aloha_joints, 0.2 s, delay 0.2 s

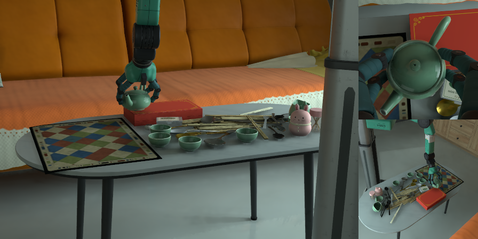R joints 18 93 81 36 -30 83, 586 -252 98, 37 -43 -82, -75 -66 1, 60, tips 20 -41 146, 18 35 146, -18 46 147, -18 -53 146. Torso joints 817. Camera -218 1185 481, 40 -88 -27, -91 -42 0
[0.322, 1.620, 1.418, 0.622, -0.521, 1.452, 0.48, 0.020, -0.041, 0.146, 0.018, 0.035, 0.146, -0.018, 0.046, 0.147, -0.018, -0.053, 0.146, 0.817]

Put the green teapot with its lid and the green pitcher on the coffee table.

[0.191, 1.689, 1.227, 0.508, -0.405, 1.377, 0.36, 0.018, -0.024, 0.143, 0.020, 0.005, 0.137, -0.016, 0.012, 0.140, -0.016, -0.015, 0.141, 0.817]
